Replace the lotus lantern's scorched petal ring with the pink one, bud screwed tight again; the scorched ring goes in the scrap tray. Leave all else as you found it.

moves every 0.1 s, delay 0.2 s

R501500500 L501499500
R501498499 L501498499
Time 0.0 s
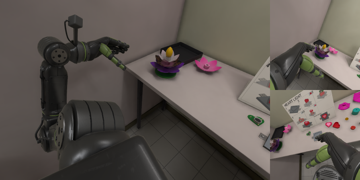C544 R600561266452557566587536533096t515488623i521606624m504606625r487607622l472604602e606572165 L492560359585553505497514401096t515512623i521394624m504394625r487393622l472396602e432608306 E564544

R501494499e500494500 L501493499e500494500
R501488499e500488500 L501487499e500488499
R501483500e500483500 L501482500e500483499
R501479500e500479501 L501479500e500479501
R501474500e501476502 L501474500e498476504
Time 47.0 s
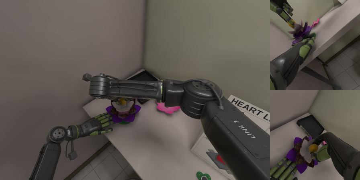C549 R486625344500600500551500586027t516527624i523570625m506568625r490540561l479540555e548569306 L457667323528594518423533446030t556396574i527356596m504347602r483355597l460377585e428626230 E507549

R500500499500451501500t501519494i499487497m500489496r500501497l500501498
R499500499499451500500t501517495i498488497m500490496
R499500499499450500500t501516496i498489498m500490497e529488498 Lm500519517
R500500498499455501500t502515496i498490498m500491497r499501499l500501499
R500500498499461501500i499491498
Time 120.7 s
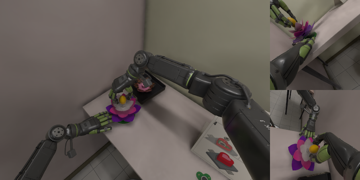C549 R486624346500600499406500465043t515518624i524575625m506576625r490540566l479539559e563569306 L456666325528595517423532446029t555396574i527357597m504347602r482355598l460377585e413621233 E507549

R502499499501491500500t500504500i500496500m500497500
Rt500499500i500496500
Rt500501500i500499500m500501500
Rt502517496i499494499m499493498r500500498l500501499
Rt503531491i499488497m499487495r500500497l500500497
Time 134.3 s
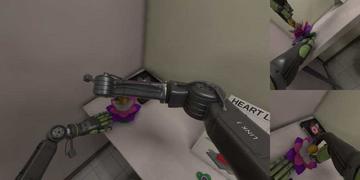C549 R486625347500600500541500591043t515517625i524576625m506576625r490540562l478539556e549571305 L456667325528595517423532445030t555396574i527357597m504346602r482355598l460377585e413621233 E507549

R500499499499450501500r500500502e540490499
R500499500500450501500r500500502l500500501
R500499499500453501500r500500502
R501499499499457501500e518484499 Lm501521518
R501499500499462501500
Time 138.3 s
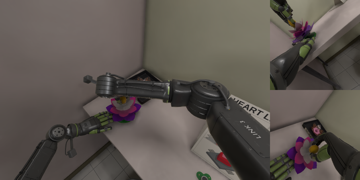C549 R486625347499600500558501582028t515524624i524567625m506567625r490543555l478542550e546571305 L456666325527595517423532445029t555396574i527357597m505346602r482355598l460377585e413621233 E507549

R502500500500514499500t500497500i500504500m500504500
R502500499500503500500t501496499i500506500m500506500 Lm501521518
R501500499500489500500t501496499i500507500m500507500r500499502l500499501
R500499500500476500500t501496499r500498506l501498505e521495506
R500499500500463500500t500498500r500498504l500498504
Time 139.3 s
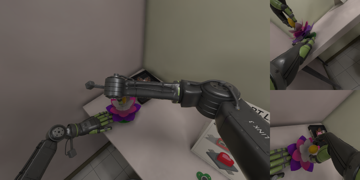C549 R486625347500600499497501600043t515517625i524575625m507576625r490540564l479539558e563571305 L456666325527595517423532445029t555396574i527357597m504346602r482355598l460377585e413621233 E507549

R500500500500453501500e529490497
R500499499499456501500
R501498500499460501500
R501499500500464501500
R500498500500464501500
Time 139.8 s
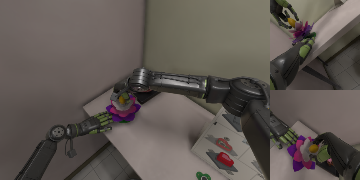C549 R486625346501600500427501569043t515518624i524575625m507576625r490540566l479539559e575567304 L456667325527595517423532445029t555396574i527357597m504346602r482355598l460377585e413621233 E507549

R500498500500464501500 Lm501521518
R500499499500464500500
R500500499500463500500
R500499499500458500500
R500499498499454500500t500505500i500496500m499496500e455497504
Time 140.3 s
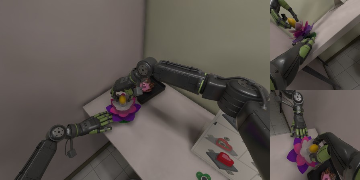C549 R486625347500600500400500509043t515518624i524575625m507576625r490540566l479539559e573569304 L456667325527595517423532445029t555396574i527357597m504346602r482355598l460377585e413621233 E507549

R500499499500460501500
R500498500501470501500m500496500
R502499499500483500500t500504500i500496500m500496500
Rt500504500m500496500
Rt500504500i500496500m500496500
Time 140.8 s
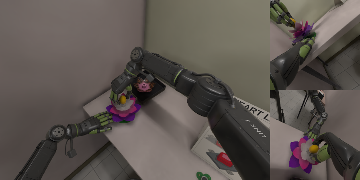C549 R486625346499600500417499445034t515522624i524572625m506571625r490540566l479539559e552569306 L456667324528595517423532446029t555396574i527357597m505346602r482355598l460377585e413621233 E507549

Rt500505499i500499500m500498499
R501500500501501500500t502521494i499491498m500490496r500500497l500500498
R501500500501510500500t504534486i498484495m499483493
R501499499500521500500t503532487r500500497l501500497 Lm500522519
R501499500500533500500t503530489r500500497e542501500
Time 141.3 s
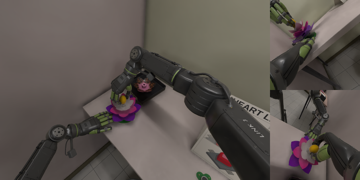C549 R486625347500600500417500445028t515526624i524568625m506569625r490540565l478539558e550568306 L456667325527595517423532445029t555396574i527357597m505346602r482355598l460377585e413621233 E507549

R500499500500543499500t501521494i498489497m500488496r500500497l501501498
R501499500500544500500t501518495i498490498m500489497r500500497l501501498
R501499500501539501500i498491498m500490497r500500497l500500498
R501500501501536500500t501517495m500491497l500500498
R501500501500535500500t500516496i499492498r500501497l500500498e512491499 Lm501521518
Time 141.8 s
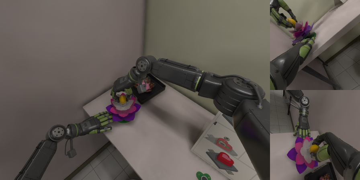C549 R486625347500600500400500509027t516526624i524568625m506569625r490540560l479540555e570568305 L456666325528595517423532446029t555396574i527357597m504347602r482355598l460377585e413621233 E507549

R501500501500535500500l500501498e507510496
R501500501500536500500t500517495e501525494 Lm502521518
R502500501500541499500t500515496i499493498m500492498r499501499l500501499e491528495
R502500501501546499500t500517495i499492498m500491497l500501499
R502500501501550500500t500519495i498491498m500490497r499501499
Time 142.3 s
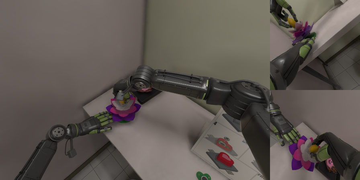C549 R486625346500600499427500569027t516526624i524568625m506568625r490541557l479541552e576570304 L456666325527595517423532446029t555396574i527357597m504347602r482355598l460377585e413621233 E507549

R502500501501551500500r500501499
R502500502501552499500e458509501
R502500501500552499500r500501499e454496503
R503500501500551499500e454488503
R503500501500550499500t500515496i499494498m500494498e453487500
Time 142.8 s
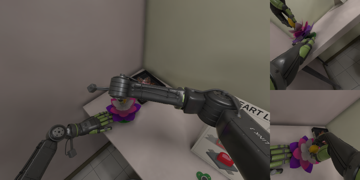C549 R486625347499600500512500599027t515525624i524567625m506568625r490542556l478542551e561578303 L456667325527595517423532445029t555396574i527357597m504347602r482355598l460377585e413621233 E507549

R503499500500541499500t500506499i500498500m500498500e460488498
R503499499500530499500t500499500i500501500m500501500e471491497
R503499499500517500500t500498500i500503500m500503500
R502500499500505500500t500496500i500505500m500505500 Lm501522518
R501500500500491500500t500495499i500507500m500507500r500498504l500499501
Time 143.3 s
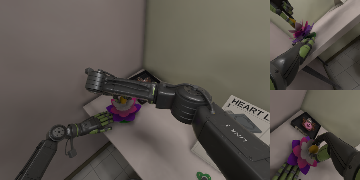C549 R486625347500600500576500565031t515523625i524568625m506568625r490543556l478542551e540572303 L456667325527595517423532446029t555396574i527357597m505347602r482355598l460377585e414621233 E507549

R500500500500479500500r500499504l501498505
R500499500500466500500t500498500r500498507l500498504
R500499500500455500500l501498504 Lm501521517
R501500499499450501500r500500504l500499504
R501500499499449501500r500500502l501500504e547491502
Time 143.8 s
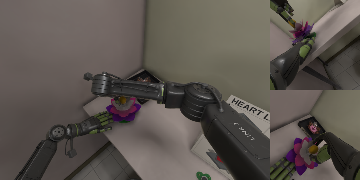C549 R486625347500600500547500588043t515517624i524575625m506575625r490541561l478540555e547572304 L456666325528595517423533446029t555396574i527357597m505347602r482355598l460377585e413621233 E507549

R500499499500449500500r500500502
R500499499500449500500r500500502
R500499499499453501500e531491497 Lm501521518
R500498500499456501500r500500501
R500499500499460501500
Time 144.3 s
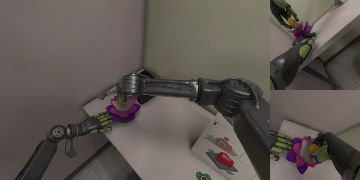C549 R486626347501600500456500590043t515517624i524575625m506575625r490540565l479539559e570568305 L456667325528595517423532446029t555396574i527357597m504347602r482355598l460377585e413621233 E507549

R500499500499463501500 Lm501521518
R500499500499466501500
R500498500500466501500
R500499499500465501500
R501499499500464501500
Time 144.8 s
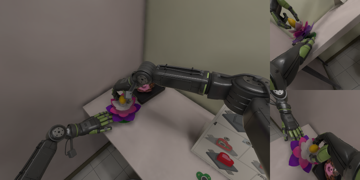C549 R486625347501600500408501539043t515517624i524575625m506575625r490540566l479539559e576565305 L456667325527595517423532446029t555396574i527357597m504347602r482355598l460377585e413621233 E507549

R500499499500462500500e474505503
R500499499500459500500
R500498499500459501500t500505500i500496500m500496500
R500499499500466501500
R501499499500476500500t500505500i500496500m500496500
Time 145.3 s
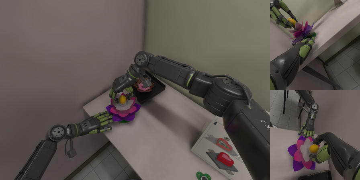C549 R486625347500600500407499462042t515518624i524575625m506575625r490540566l479539559e559569306 L456666325527595517423532446029t555396574i527357597m505347602r482355598l460377585e413621233 E507549

R501499499500488499500t500505500i500496500m500496500
Rt500504500i500496500m500496500
R502499500501500500500t499500500i500499500m500499500
Rt501512497i499496499m500496498r500500499l500500499
Rt502526492i499489497m500489496r500500497l500500497
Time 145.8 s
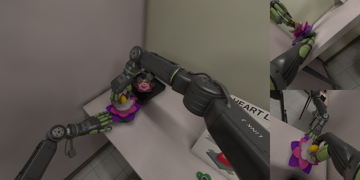C549 R486625347500600499418500443031t515524625i524569625m506569625r490540566l479539559e549568306 L456666325527595517423532446029t555396574i527357597m504347602r482355598l460377585e413621233 E507549

R501500499500504500500t503533487i498484495m499484494
R500499499500514500500t503530488m499485494r500500497e522500501 Lm500521519
R500499499500526500500t503530489i498484496m499484495r500500497l501501498
R500499500500537500500t503528490i498485496m500486495l501501498
R500499500501543500500t502526492i498487497m500487496r500500497l501501498 Lm501520518
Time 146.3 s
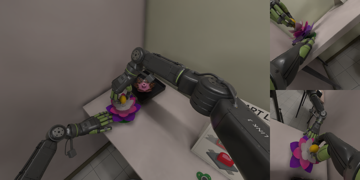C549 R486625347500600500411500455027t515527624i524568625m505569624r490540562l479539556e554568306 L456666324527595517423532446029t555396574i527357597m504346602r482355598l460377585e413621233 E507549

R500500500501542500500t502523493i498489497m501490496l500500498e535488498 Lm501521518
R500500500500538500500t501518495i499491498m500492497r500501497l500500498
R500500501500535501500t501514496i499494498m500494498l500500498
R501500501500534501500t500512497i499495499m500495499r500501498l500501498e511490499
R501500501500533500500t500513497i499494499m500494499r500501498e505504498
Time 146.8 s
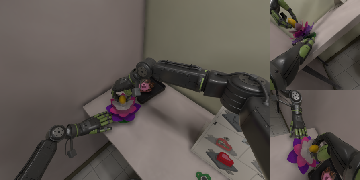C549 R486625347500600500404500527027t515526624i524568625m506568625r490541558l479540553e573565306 L456667325527595517423532446029t555396574i527357597m504347602r482355598l460377585e413621233 E507549

R501500501500535499500t501518495i499491498m500492497 Lm501520517
R501500502500539500500t501519495m500491497r499501499
R500500502501542500500i498490498m500490497r499501499 Lm502520517
R501500502501545500500m500491498 Lm502520517
R501500502500549500500i498492498
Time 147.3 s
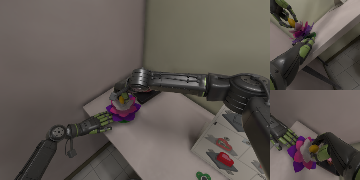C549 R486625347500600500447500585027t515525624i524568625m506568625r490542556l478541551e573565306 L456667325527595517423532446029t555396574i527357597m504347602r482355598l460377585e413621233 E507549

R501500502500552500500t501518495m500493497 Lm502520517
R502500502501552499500t500516496i499494498m500494498r500501500e455509500
R502500502500551499500t500515496i499495499m500495498
R502499501500551499500t501513497i499496499m500496499e450507494
R502499500500543499500t501506499i500499500m500498500
